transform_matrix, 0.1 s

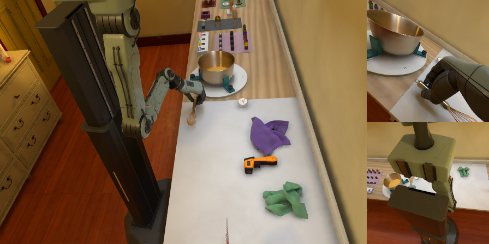R 194 344 49, -2 17 -98, 94 35 5, 14, tips 20 36 149, 26 72 148, 6 67 150, -16 63 143. Base. Camera 567 -818 1074, -27 67 -70, 96 25 -14
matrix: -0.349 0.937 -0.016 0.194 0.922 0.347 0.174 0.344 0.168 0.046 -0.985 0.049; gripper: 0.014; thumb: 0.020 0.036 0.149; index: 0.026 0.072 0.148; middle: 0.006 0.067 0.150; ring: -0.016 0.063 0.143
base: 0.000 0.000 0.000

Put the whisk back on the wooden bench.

matrix: -0.341 0.940 -0.012 0.192 0.930 0.340 0.143 0.336 0.138 0.037 -0.990 0.018; gripper: 0.000; thumb: 0.018 0.063 0.139; index: 0.026 0.065 0.146; middle: 0.006 0.051 0.142; ring: -0.016 0.061 0.142
